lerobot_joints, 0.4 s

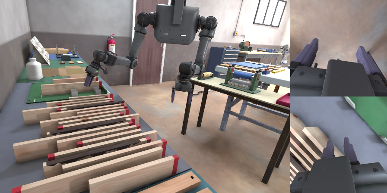R joints -3 12 25 104 28 -87 44, 400 -568 129, 21 -35 -91, -97 5 -24, 26. L joints 11 -6 -23 91 -2 -104 26, 460 53 95, 0 0 -100, 0 -100 0, 94. Torso joints 611. Base. Camera 1476 -131 489, -93 -4 -35, -7 99 7
{"right_j1.pos": -3.0, "right_j2.pos": 12.5, "right_j3.pos": 24.9, "right_j4.pos": 104.3, "right_j5.pos": 27.9, "right_j6.pos": -87.0, "right_j7.pos": 44.4, "right_grip.pos": 28, "left_j1.pos": 11.4, "left_j2.pos": -5.6, "left_j3.pos": -23.3, "left_j4.pos": 91.3, "left_j5.pos": -2.5, "left_j6.pos": -104.0, "left_j7.pos": 26.3, "left_grip.pos": 100, "t1.pos": 611.3, "forward.pos": 0.0, "left.pos": 0.0, "turn_left.pos": 0.0}

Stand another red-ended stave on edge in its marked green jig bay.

{"right_j1.pos": -4.0, "right_j2.pos": 17.1, "right_j3.pos": 15.9, "right_j4.pos": 103.5, "right_j5.pos": 24.2, "right_j6.pos": -84.3, "right_j7.pos": 41.7, "right_grip.pos": 28, "left_j1.pos": 11.4, "left_j2.pos": -5.6, "left_j3.pos": -23.3, "left_j4.pos": 91.3, "left_j5.pos": -2.5, "left_j6.pos": -104.0, "left_j7.pos": 26.3, "left_grip.pos": 100, "t1.pos": 611.3, "forward.pos": 0.1, "left.pos": 0.2, "turn_left.pos": 0.0}
